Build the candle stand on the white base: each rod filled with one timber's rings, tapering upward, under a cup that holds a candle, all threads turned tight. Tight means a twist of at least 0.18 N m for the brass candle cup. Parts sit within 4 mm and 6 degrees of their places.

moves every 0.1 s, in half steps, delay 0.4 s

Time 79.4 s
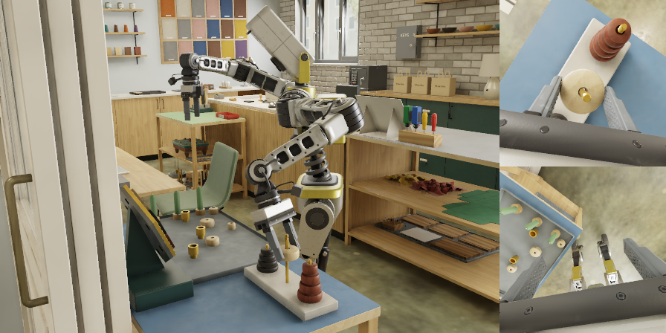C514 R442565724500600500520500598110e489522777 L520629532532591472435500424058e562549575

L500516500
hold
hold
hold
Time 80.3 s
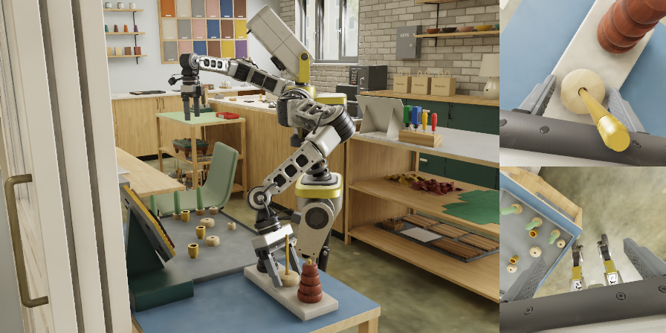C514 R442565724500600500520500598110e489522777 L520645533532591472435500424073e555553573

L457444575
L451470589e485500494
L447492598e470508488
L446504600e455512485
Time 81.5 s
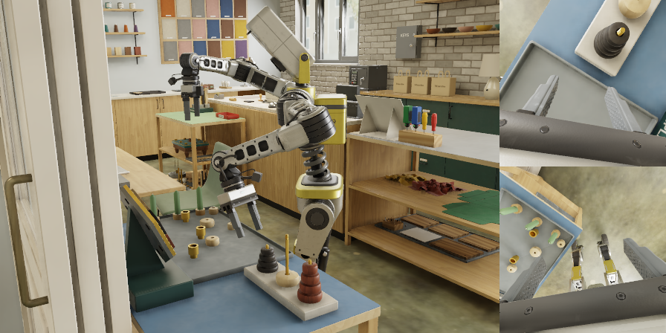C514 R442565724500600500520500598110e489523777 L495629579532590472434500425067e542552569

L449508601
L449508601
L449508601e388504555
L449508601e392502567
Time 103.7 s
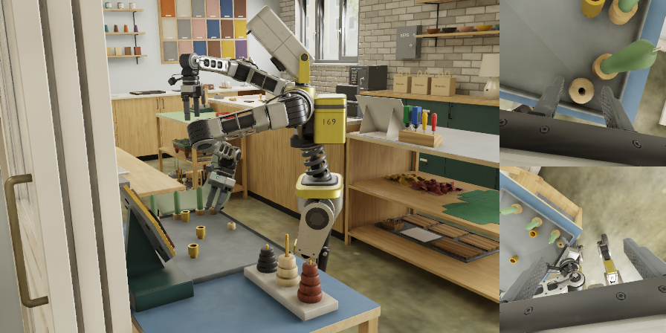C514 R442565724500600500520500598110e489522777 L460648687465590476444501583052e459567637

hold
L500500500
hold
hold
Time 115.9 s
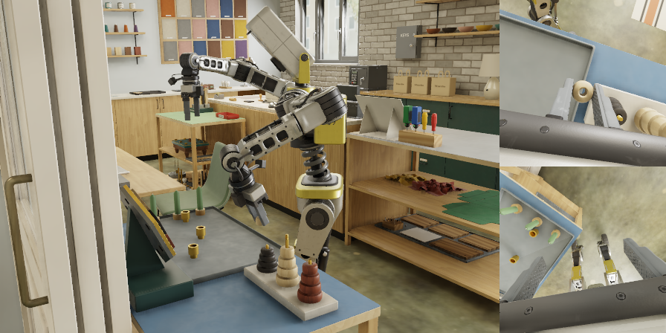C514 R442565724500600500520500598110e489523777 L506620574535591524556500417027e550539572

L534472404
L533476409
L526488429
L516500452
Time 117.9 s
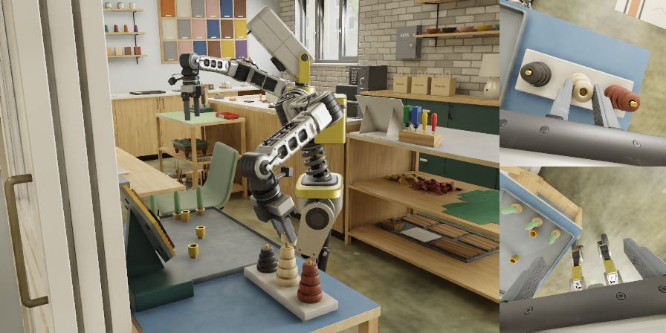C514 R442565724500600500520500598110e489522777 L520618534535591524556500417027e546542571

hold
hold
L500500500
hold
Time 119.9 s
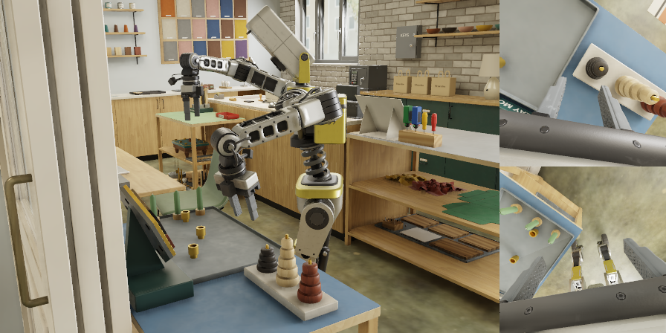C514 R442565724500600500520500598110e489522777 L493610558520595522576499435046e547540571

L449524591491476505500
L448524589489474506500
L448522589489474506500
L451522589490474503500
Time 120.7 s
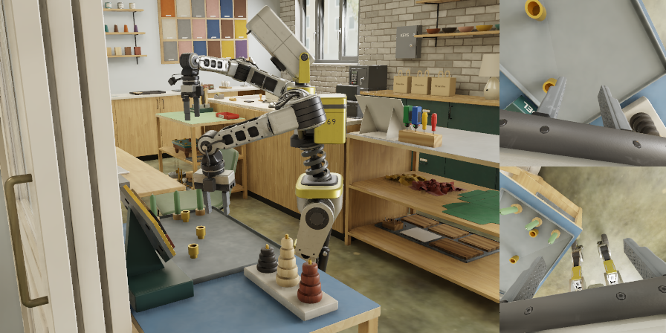C514 R442565724500600500520500598110e489522777 L470621600504599511595500469046e530545569

L463554567491482502500
L476556541494488502500
L491546517498494501500
L498526504500498500500
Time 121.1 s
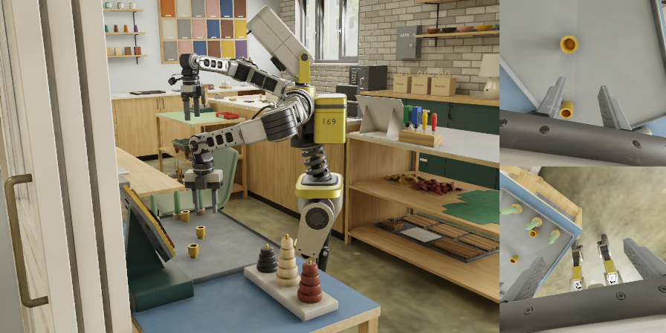C514 R442565724500600500520500598110e489522777 L461626616501600504599500484046e514552571

hold
hold
L502500499
L502504499
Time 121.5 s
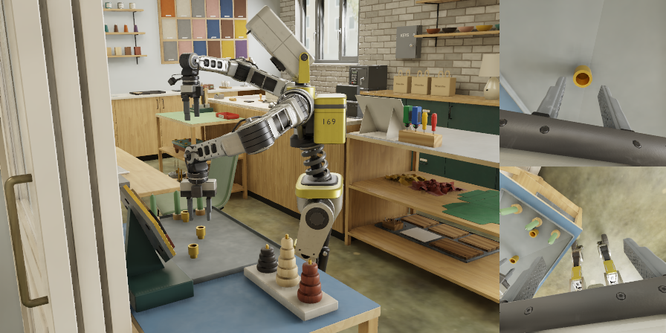C514 R442565724500600500520500598110e489522777 L455637626500600500600500494046e501560575

L500522500
L500540500
L500544500
L500536500
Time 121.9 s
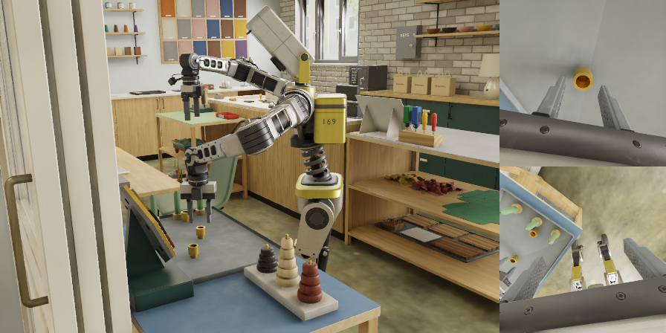C514 R442565724500600500520500598110e489522777 L455638626500600500600500494046e501560576

L500520500
hold
L500500500
L500500500500500500477
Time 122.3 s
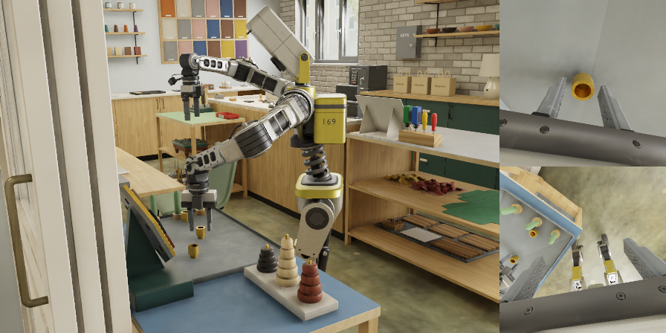C514 R442565724500600500520500598110e489522777 L455646626500600500600500494046e499563577

hold
hold
hold
hold
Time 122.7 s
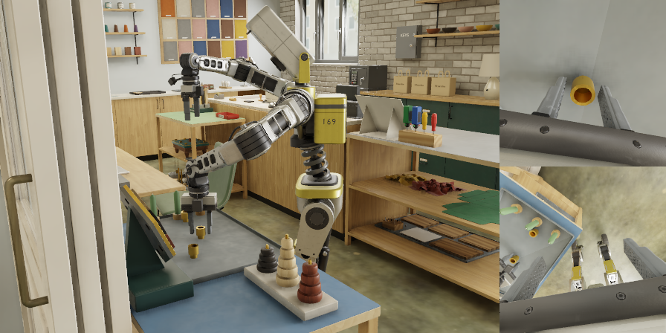C514 R442565724500600500520500598110e489522777 L455647626500600500600500494046e499563577

hold
L507480489500494500500
L519460475500484500500
L536454452500470500500
L551458429500456500500
L560464418500448500500
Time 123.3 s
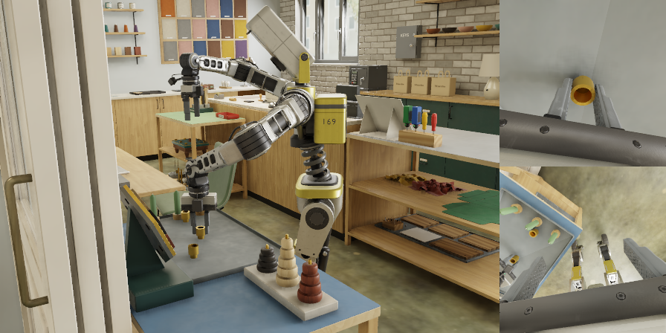C514 R442565724500600500520500598110e489522777 L455647626500600500600500494030e499563577

L563470415500446500500e601446480
L565474414500446500500
L565474414500446500500
L566476413500446497500
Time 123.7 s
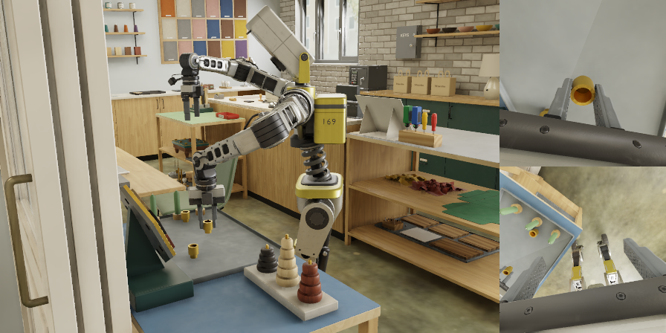C514 R442565724500600500520500598110e489522777 L464638614500600500598500520030e511555572

L565476414500446500500
L563474412500444500500
L563474412499444498500e577470524
L563474412499446498500
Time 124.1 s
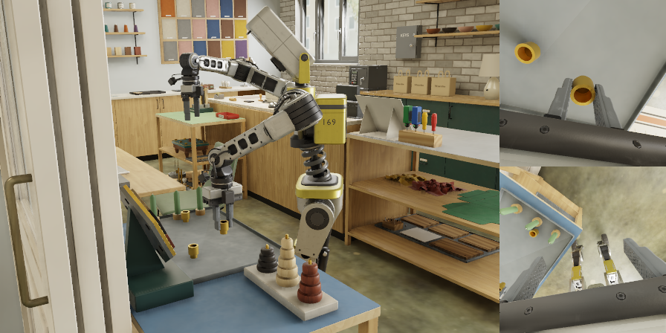C514 R442565724500600500520500598110e489523777 L478632595500600500582500557030e533543569

L562476414500446500500
L563476415500446500500
L560480418500450500500
L548490435499460498500
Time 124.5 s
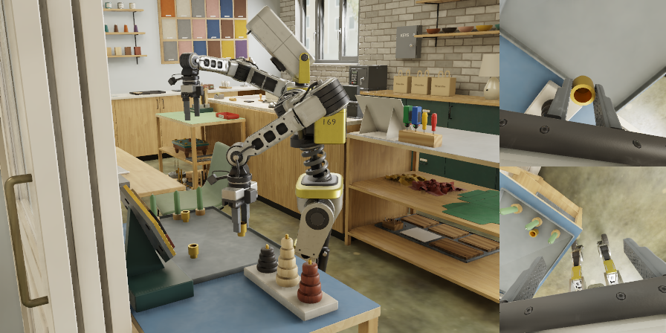C514 R442565724500600500520500598110e489522777 L491627576500600500551500586030e551534573

L532502457499472498500
L516504478
L504502492498496501500
L500500500
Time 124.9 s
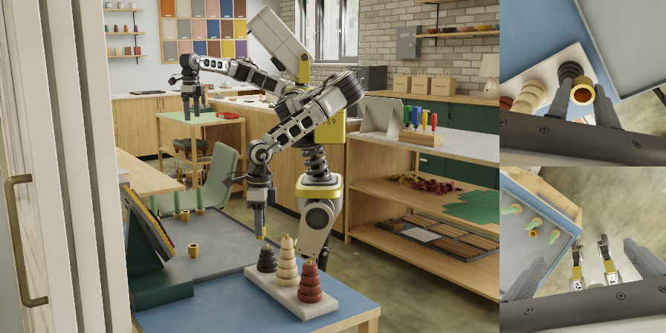C514 R442565724500600500520500598110e489522777 L504622558500600500515500599030e562530579

hold
hold
L500504500e502508499
L500510500
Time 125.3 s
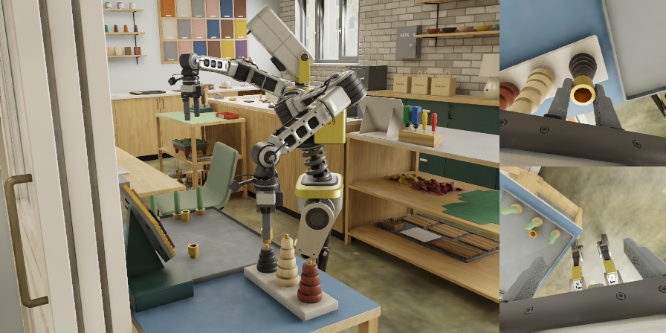C514 R442565724500600500520500598110e489522777 L507623554500600500506500600030e564530579

L500514500
L498512501
L498510501
L500510500
hold
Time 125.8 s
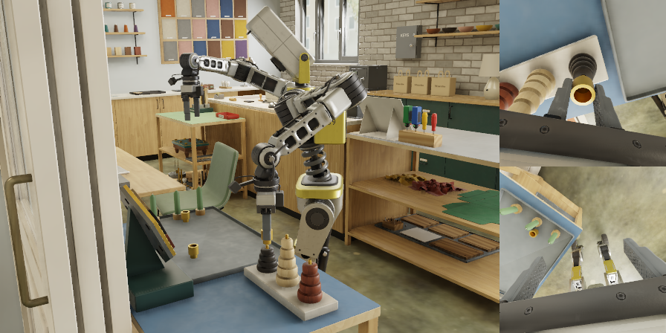C514 R442565724500600500520500598110e489523777 L507624554500600500506500600030e563531579

hold
hold
L500504500500536500500
L500504500500574500500
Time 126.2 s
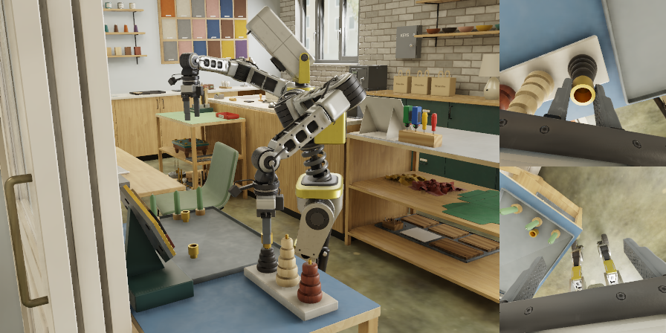C514 R442565724500600500520500598110e489522777 L507626554500600500506500600030e563532578

L500504500500596500500e507514499
L500504500500608500500
L500504500500614500500
L500504500500614500500
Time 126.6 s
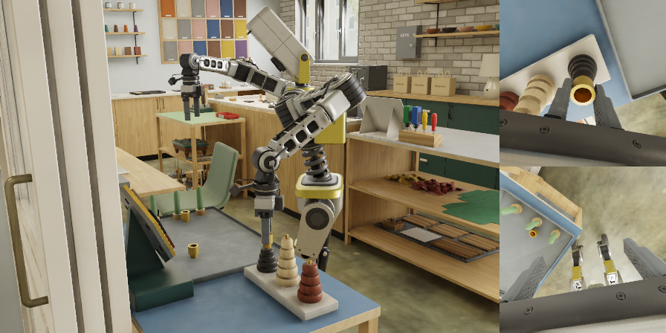C514 R442565724500600500520500598110e489523777 L507626554500600500523500597030e563532578

L500504500500612500500e504514499
L500504500500614500500
L500504500500614500500
L500504500500614500500e506508501
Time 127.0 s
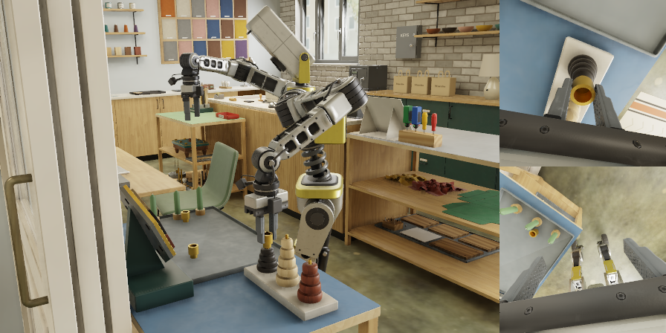C514 R442565724500600500520500598110e489522777 L507626554500600500590500543030e564534578

L500504500500614500500
L500504500500614500500
L500504500500614500500e506510501
L500504500500614500500
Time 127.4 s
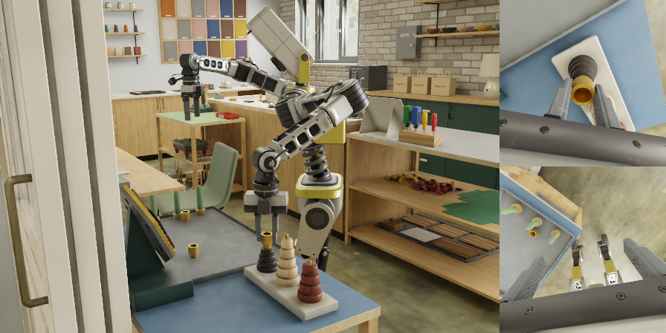C514 R442565724500600500520500598110e489522777 L507626554500600500596500472030e565536578

L500504500500614500500
L500504500500614500500e503506500
L500504500500614500500
L500504500500614500500
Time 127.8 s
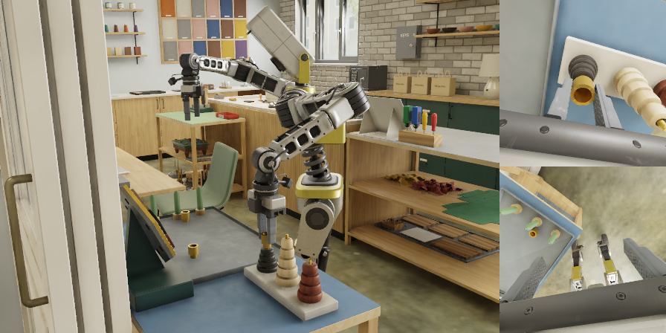C514 R442565724500600500520500598110e489523777 L507626554500600500544500410030e566537579

L500504500500614500500e506510501
L500504500500614500500
L500504500500614500500
L500504500500614500500
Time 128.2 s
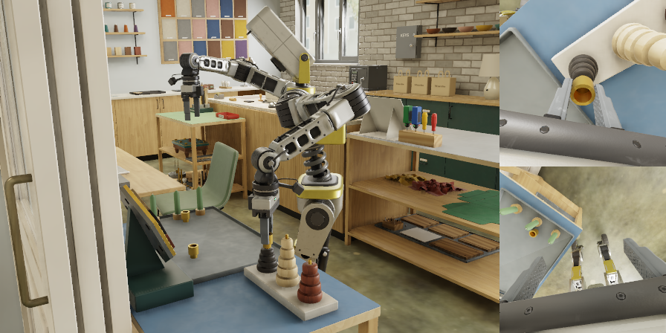C514 R442565724500600500520500598110e489523777 L507626554500600500463500407030e566539579

L500504500500614500500e503508500
L500504500500614500500
L500504500500614500500
L500504500500612500500e503508500
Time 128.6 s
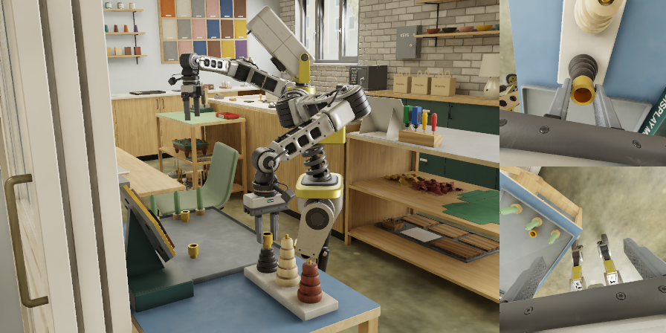C514 R442565724500600500520500598110e489522777 L507626554500600500406500465030e567540579

L500504500500602500500
L500504500500588500500
L500504500500554500500
hold
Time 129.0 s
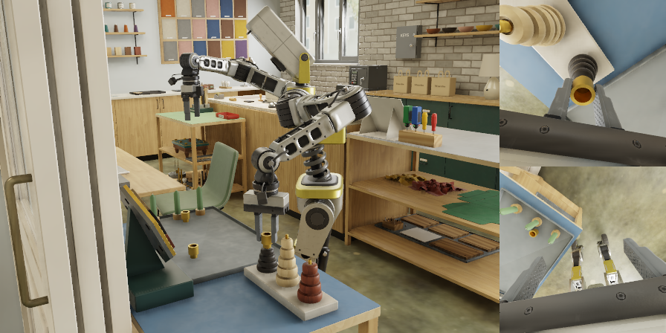C514 R442565724500600500520500598110e489522777 L507626554500600500416500555030e568541579

hold
hold
L500506500500498500510
L500506500500488500500
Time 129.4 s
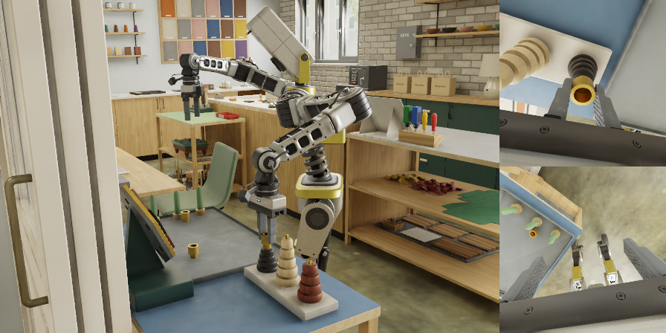C514 R442565724500600500520500598110e489522777 L507626554500600500445500584030e568541579

L499502498500450500500
L500498500500412500500e500502500
L500498500500394500500
L500500500500388500500
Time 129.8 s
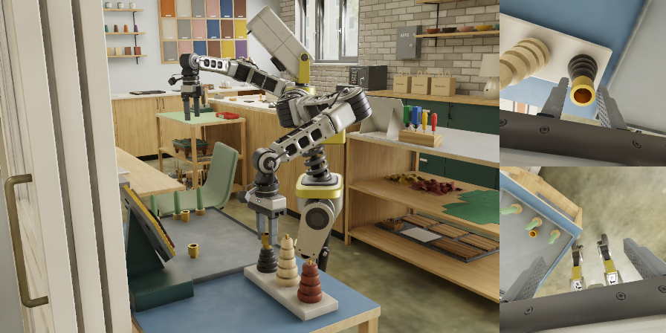C514 R442565724500600500520500598110e489522777 L507627554500600500444500583040e568541579

L500500500500388500500e500496500
L500500500500388500500
L502500499500388500500
L500500500500388500500e500498500
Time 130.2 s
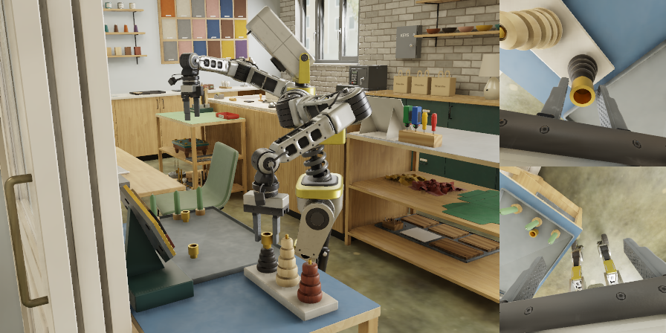C514 R442565724500600500520500598110e489523777 L507627554500600500403500522040e567540579

L500498500500388500500
L500500500500388500500
L500500500500388500500
L500500500500388500500e500500500
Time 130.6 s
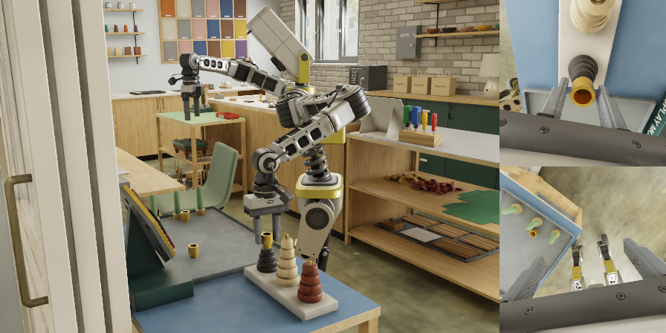C514 R442565724500600500520500598110e489522777 L507627554500600500412500452040e567540579

L500498500500388500500
L500498500500388500500
L500500500500388500500
L500500500500388500500e497496500
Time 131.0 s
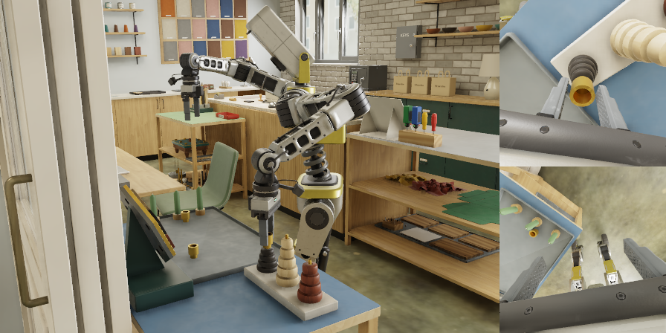C514 R442565724500600500520500598110e489522777 L507627554500600500476500403040e566538578

L500500500500386500500
L500500500500386500500
L500500500500388500500e497496500
L500500500500388500500
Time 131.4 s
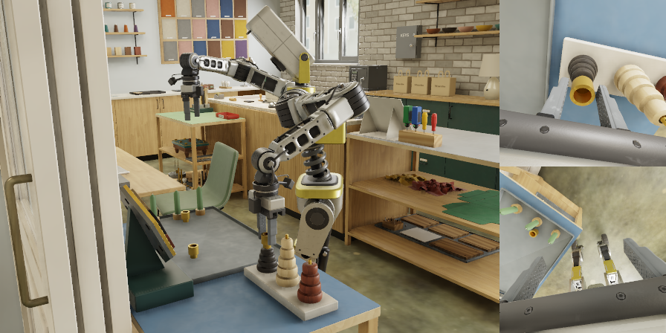C514 R442565724500600500520500598110e489522777 L507627554500600500556500417040e566537578

L500500500500388500500
L500500500500388500500e497492500
L500500500500388500500
L500500500500388500500
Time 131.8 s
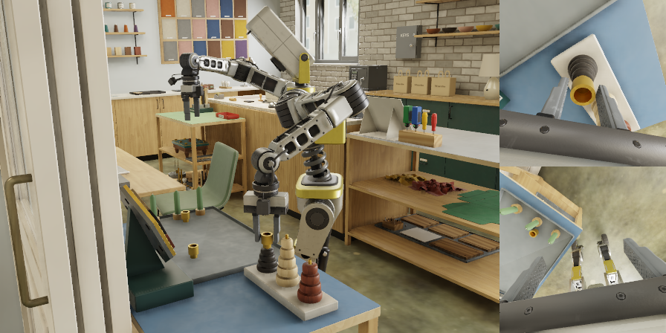C514 R442565724500600500520500598110e489523777 L507627554500600500600500497040e565536578

L500500500500390500500e498492501
L500498500500398500500
L500498500500436500500
hold
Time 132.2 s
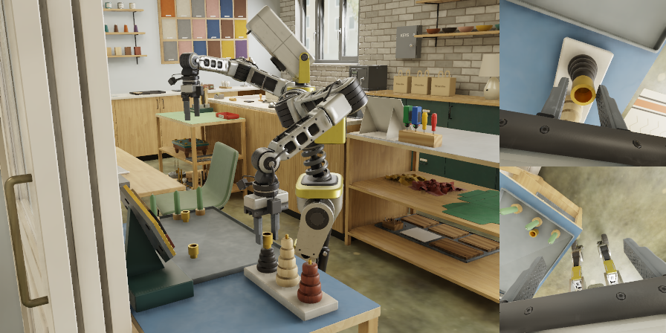C514 R442565724500600500520500598110e489522777 L507627554500600500577500564040e564534578

L498500501500496500500
hold
hold
L500500500500506500484
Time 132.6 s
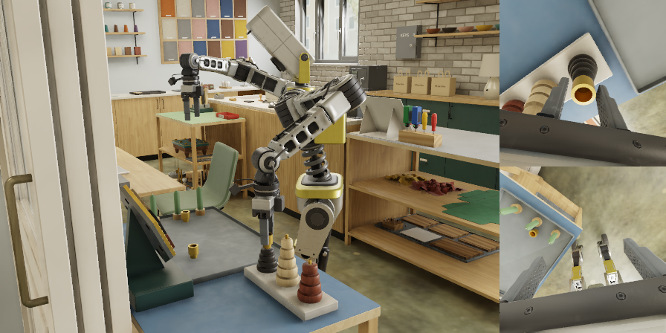C514 R442565724500600500520500598110e489522777 L507626554500600500528500596040e563533578

L500500500500516500500
L500502500500552500500
L502502499500590500500e508510501
L502502499500608500500
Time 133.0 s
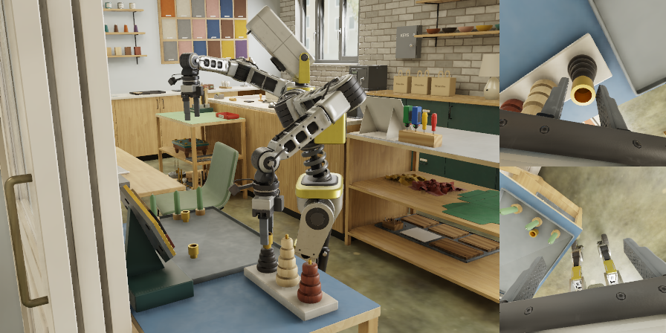C514 R442565724500600500520500598110e489522777 L507626554500600500528500596040e563533578

L502502499500612500500
L500502500500612500500e508512501
L500502500500612500500
L500502500500612500500
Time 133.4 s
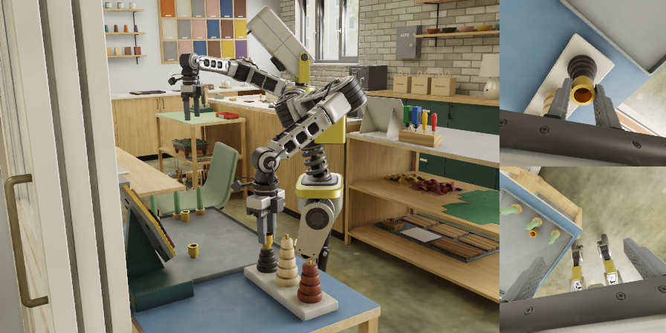C514 R442565724500600500520500598110e489522777 L507626554500600500568500573030e564534578

L500502500500612500500
L500502500500612500500e506512501
L499504498500614500500
L499504498500612500500
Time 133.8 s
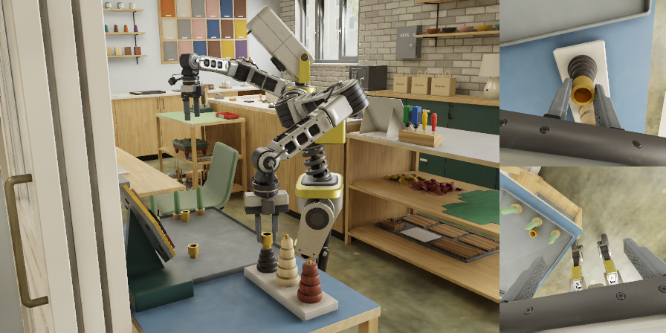C514 R442565724500600500520500598110e489522777 L507626554500600500599500489030e565536578

L500504500500612500500
L500504500500612500500e506510501
L500504500500612500500
L500504500500612500500
